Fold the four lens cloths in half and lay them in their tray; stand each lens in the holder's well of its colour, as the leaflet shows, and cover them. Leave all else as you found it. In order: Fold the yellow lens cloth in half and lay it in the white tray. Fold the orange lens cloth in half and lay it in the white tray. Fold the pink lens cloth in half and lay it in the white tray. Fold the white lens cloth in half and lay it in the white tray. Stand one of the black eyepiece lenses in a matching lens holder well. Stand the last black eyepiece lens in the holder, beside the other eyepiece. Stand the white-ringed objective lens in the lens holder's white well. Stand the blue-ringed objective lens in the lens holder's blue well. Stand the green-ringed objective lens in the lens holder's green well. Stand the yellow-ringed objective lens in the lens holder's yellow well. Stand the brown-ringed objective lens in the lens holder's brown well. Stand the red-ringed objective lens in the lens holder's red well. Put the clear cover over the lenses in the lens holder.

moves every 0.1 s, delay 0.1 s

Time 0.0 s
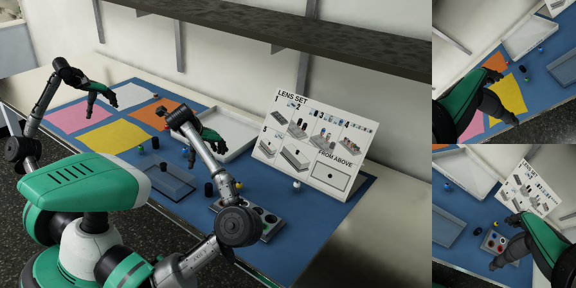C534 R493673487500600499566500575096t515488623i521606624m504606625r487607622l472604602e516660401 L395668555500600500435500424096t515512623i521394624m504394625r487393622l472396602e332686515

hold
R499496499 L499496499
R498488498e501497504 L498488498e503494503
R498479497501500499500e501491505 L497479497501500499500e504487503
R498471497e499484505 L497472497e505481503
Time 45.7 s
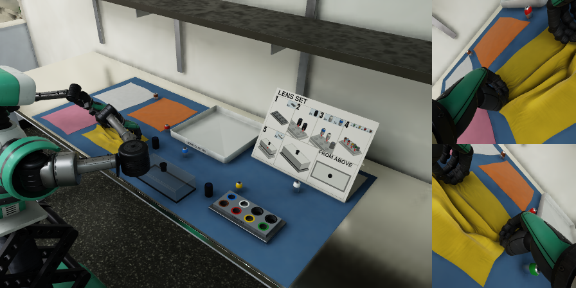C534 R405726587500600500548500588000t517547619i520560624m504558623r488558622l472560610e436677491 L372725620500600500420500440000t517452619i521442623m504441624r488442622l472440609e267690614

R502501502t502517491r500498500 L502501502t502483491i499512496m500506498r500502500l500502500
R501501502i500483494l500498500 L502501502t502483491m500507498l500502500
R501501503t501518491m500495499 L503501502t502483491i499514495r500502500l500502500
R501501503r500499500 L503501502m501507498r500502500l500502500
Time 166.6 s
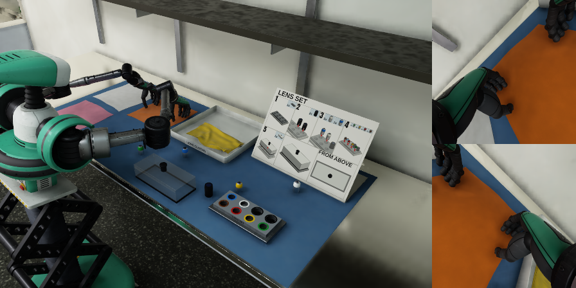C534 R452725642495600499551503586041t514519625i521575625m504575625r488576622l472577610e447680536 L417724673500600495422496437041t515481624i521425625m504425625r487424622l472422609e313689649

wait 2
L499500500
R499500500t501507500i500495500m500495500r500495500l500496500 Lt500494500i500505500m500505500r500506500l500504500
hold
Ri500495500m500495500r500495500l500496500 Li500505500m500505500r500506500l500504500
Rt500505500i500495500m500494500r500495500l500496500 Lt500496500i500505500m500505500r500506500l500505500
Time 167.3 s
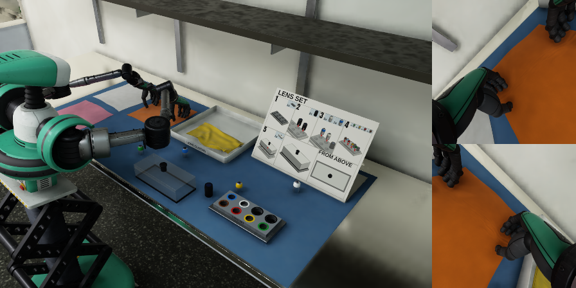C534 R452725642495600499551503586030t515525625i521570625m504571626r488571622l472573610e447680536 L417724673500600495422497437032t515476624i521430625m504429625r487430622l472426609e313689649

Rt500505500i500495500m500494500r500495500l500496500 Lt500496500i500505500m500505500r500506500l500505500
Rt500505500i500495500m500494500r500495500l500495500 Li500505500m500506500r500506500l500505500
Rt500505500i500495500m500494500r500495500l500495500 Lt500496500i500505500m500506500r500506500l501505500
Rt500504500i500495500m500494499r500495500l500494500 Lt500496500i500505500m500506500r500506500l501506500
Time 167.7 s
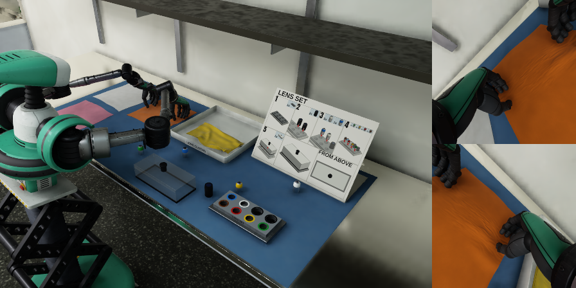C534 R452725642495600499551503586018t515531625i521564625m504565626r488564622l472568610e447680536 L416724673500600495422497437022t515472624i521436625m504435626r487438622l472432609e313689649

Rt500505500i500495500m500493499r500495500l500494500 Lt500496500i500505500m500506500r500506500l500506500
Rt500505500i500495500m500494500r500495500l500494500 Lt500496500i500505500m500506499r500506499l500505500
Rt499505500i500495500m500495500r500495500l500494500 Lt500496500i500505500m500506499r500506499l500505500
R500499500t499505500i500495500m500495500r500495500l500494500 Lt500496500i500505500m500506500r500506500l500506500
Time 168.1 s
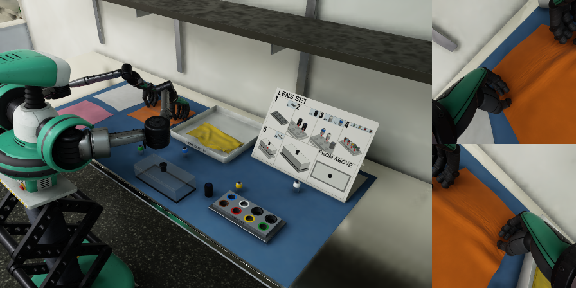C534 R452725642495600499551503586006t515537625i521558626m504557626r488558622l472560610e447681536 L416724673500600495422496437010t515467624i521442625m504442625r487445621l472440609e313689649

Rt500505500i500494500m500494500r500495500l500494500 L500500500t500495500i500505500m500505500r500505500l500506500
Rt500506500i500494500m500495500r500495500l501494500 Lt500495500i500505500m500505500r500505500l500506500
Rt500506500i500494500m500494500r500495500l501494500 Lt500495500i500506500m500506500r500504500l500506500
Rt500506499i500493498m500494499r500495500l501495499 Lt500495500i500506499m500505500l500506500
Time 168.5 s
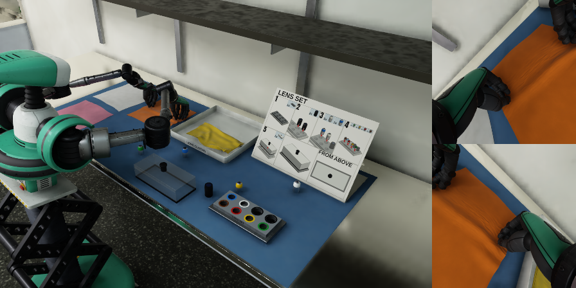C534 R452725642495600499551503586000t515542626i521552626m504550626r488551622l473551610e447680536 L417724673500600495422496437000t515461625i522449626m504449626r487452622l472448610e313690649

Rt501504498i500495498m500498499r500495500 Lt500495500i500505499m500506500
Rt501512496i499493497m500496498 Lt500494500
Rt502515495i499493497m500496498 Lt500493500
Rt502515496 Lt500494499i499503499m500502499
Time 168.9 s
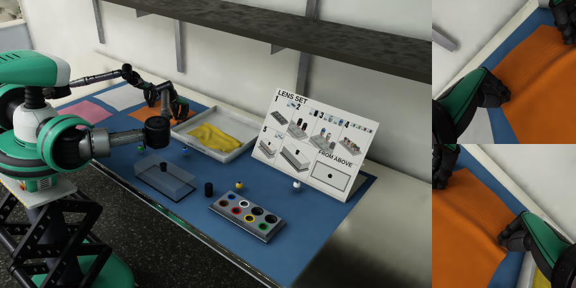C534 R452725642495600499551503586000t514541625i521548625m503548625r488547622l473549609e447680536 L417724673500600495422497437000t514460626i522450626m504452626r487453622l472451610e313689649

Lt501491497i499506498m501503498
Rt501502499i500502501m501503500r500504500l500504500 Lt501486495i499508497m501504497
Rt501501499i500503501
Lm500504498
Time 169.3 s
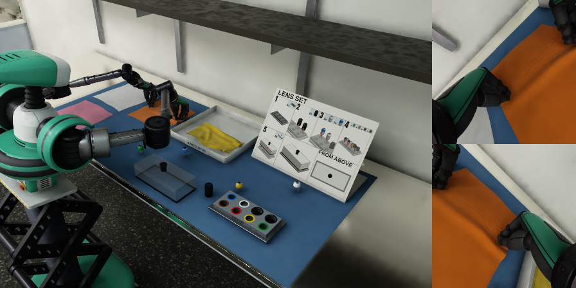C534 R452725642495600499551503586000t514541625i522550626m504550625r488550622l473553609e447680536 L417724673500600495422496437000t514458625i522450625m504452626r487453622l472451610e313690649

Rt501503499
Rt501504499i500500499m500499500
hold
hold
Rt501503499i500501500
Ri500502500
hold
hold
hold
hold
hold
hold
hold
hold
hold
hold
hold
hold
hold
Ri501502500
hold
Rt500503499
hold
hold
hold
Rt501503499
hold
hold
hold
hold
hold
Ri500502500
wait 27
R499495499501500499500i501504501 L499496500501500499500
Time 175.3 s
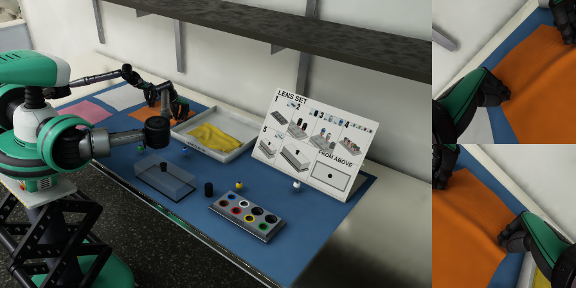C534 R452725642495600499551503586000t514540625i522549625m504550625r488551622l473553609e447680536 L417724673500600495422496437000t514457625i522450625m504452626r487453622l472451610e313690649

R499492499502500499500i501505501m500501500 L499492499502500498500t501490497i498506498m501502499l500499500
R498490497t500498499i500507501m500505500r500505500l499505501 L498490498t501498499i499498500m500496500r500494500l500495500
R496492495t500499499i501506501m500503500r500502500l500502500 L497492496501500499500t501499499i499500500m500497499r500496500l500496500
R495495494t500494500i500507500m500507500r500507500l500507500 L496495496t501505499i500494500m500492500r500491500l500490500
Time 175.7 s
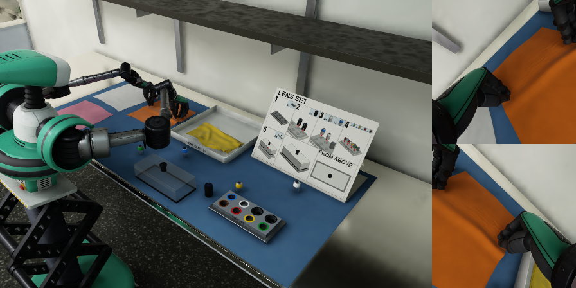C534 R452722641496600501551501586000t514539624i522551626m504553625r488554622l472556609e448679534 L416721673502600497422499437000t514459625i521450626m504450625r487449622l472448609e312689649

R495498494t501498500i500506500m500502500r500502500l500502500 L496498495t501500499i500498500m500498500r500498500l500497500
R496500496t501494500i500510500m500507500r500507500l500507500 Lt501505499i500493500m500494500r500494500l500495500
Rt501490500i500513500m500510500r500508500l500508500 Lt500509500i500490500m500491500r500492500l500494500
Rt500488500i500512499m500512500r500508499l500508500 Lt500515500i500485500m500486500r500487500l501490500
